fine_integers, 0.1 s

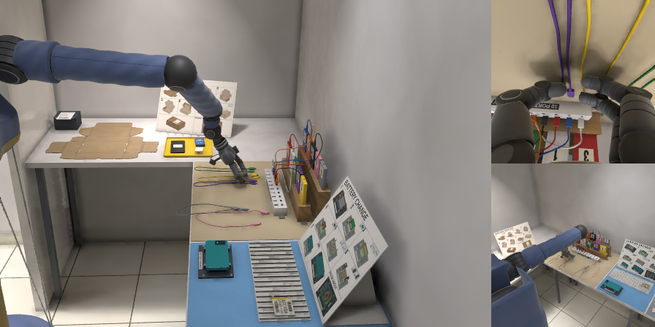R 474 -993 13, 6 -52 -85, 99 16 -3, 20, tips 0 -22 159, 15 21 160, -15 21 160. Base. Camera -1539 -1181 1012, 91 8 -42, 10 -99 3
47404,-99278,1316,17402,20566,-5233,2033,0,-2176,15863,1517,2135,15992,-1517,2081,16037,0,0,0

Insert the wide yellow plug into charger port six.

47711,-99455,2737,17374,20761,-5183,2156,0,-2237,15872,1517,2309,16274,-1517,2084,16029,4,1,-3
